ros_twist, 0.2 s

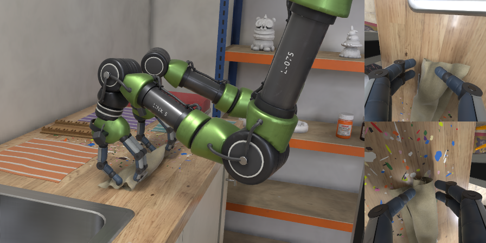R 467 -110 943, -39 0 -92, -92 4 39, 34, tips 0 -26 146, 12 25 147, -12 25 146. L 464 118 942, -39 -1 -92, 92 6 -39, 34, tips 0 26 145, 12 -25 146, -12 -25 146. Base. Camera 86 950 1330, 28 -92 -27, -95 -30 5

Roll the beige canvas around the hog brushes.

right_twist: {linear: {x: 0.006, y: 0.001, z: 0.035}, angular: {x: 0.00, y: -0.07, z: 0.00}}
right_gripper: {position: 0.035}
right_thumb: {thumb_x: 0.000, thumb_y: 0.000, thumb_z: 0.000}
right_index: {index_x: 0.000, index_y: 0.000, index_z: 0.000}
right_middle: {middle_x: 0.000, middle_y: 0.000, middle_z: 0.000}
left_twist: {linear: {x: 0.006, y: 0.001, z: 0.037}, angular: {x: 0.00, y: -0.09, z: 0.00}}
left_gripper: {position: 0.035}
left_thumb: {thumb_x: 0.000, thumb_y: 0.000, thumb_z: 0.000}
left_index: {index_x: 0.000, index_y: 0.000, index_z: 0.000}
left_middle: {middle_x: 0.000, middle_y: 0.000, middle_z: 0.000}
cmd_vel: {linear: {x: 0.000, y: 0.000}, angular: {z: 0.00}}
